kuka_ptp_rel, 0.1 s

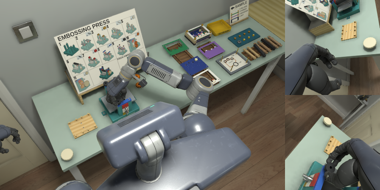R joints 43 75 -70 86 101 -85 -49, 480 -119 156, 0 0 -100, 0 100 0, 17, tips 15 29 124, 24 60 126, 6 61 125, -10 43 56, -22 41 51. L joints 72 85 -71 78 112 -85 -53, 482 357 202, 0 0 -100, -50 87 0, 33, tips 15 -23 124, 24 -71 126, 6 -71 126, -10 -40 66, -22 -39 59. Torso joints 529. Base. Camera -151 131 1124, 50 -30 -81, -52 -85 0

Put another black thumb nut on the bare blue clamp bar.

R: PTP_REL {A1 -0.09, A2 -0.18, A3 0.03, A4 -0.36, A5 0.26, A6 -0.18, A7 -0.12}
R: GRIP(2.5)
L: GRIP(33.4)
